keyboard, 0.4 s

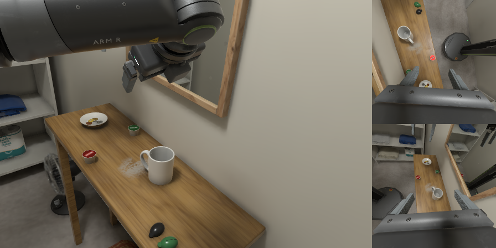R -44 177 488, -26 67 70, 80 -25 54, 104. L -255 202 739, 1 97 -25, -92 -9 -38, 76. Camera 581, 4 50 87, 100 -9 0

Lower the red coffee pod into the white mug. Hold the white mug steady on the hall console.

R> d4 r15 w32 i9 e11 j8 L> a4 r19 s7 k3 e16 l2 x7
